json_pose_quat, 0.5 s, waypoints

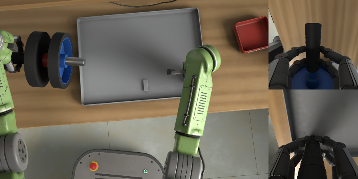R 499 -246 38, 0 0 -100, 98 17 0, 10, tips 18 -14 146, 18 12 146, -18 14 146, -18 -16 146. L 484 317 189, 0 -2 -100, 100 1 0, 28, tips 19 21 146, 18 -23 146, -18 -23 146, -18 21 145. Camera 237 -100 1284, 16 3 -99, 9 -100 -2
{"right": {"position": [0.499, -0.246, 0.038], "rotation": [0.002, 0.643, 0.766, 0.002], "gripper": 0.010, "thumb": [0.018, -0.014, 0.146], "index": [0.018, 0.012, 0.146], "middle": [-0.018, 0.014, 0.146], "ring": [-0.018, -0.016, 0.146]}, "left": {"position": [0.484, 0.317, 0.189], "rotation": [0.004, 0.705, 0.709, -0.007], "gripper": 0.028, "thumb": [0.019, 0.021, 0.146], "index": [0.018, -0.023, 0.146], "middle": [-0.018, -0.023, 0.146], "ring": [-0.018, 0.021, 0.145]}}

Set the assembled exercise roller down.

{"right": {"position": [0.498, -0.233, 0.069], "rotation": [-0.022, 0.643, 0.765, 0.027], "gripper": 0.000, "thumb": [0.018, -0.004, 0.142], "index": [0.018, -0.005, 0.139], "middle": [-0.018, -0.003, 0.139], "ring": [-0.018, 0.001, 0.139]}, "left": {"position": [0.484, 0.317, 0.191], "rotation": [0.010, 0.705, 0.709, -0.012], "gripper": 0.013, "thumb": [0.019, -0.013, 0.129], "index": [0.018, 0.027, 0.113], "middle": [-0.019, 0.028, 0.113], "ring": [-0.019, -0.028, 0.106]}}
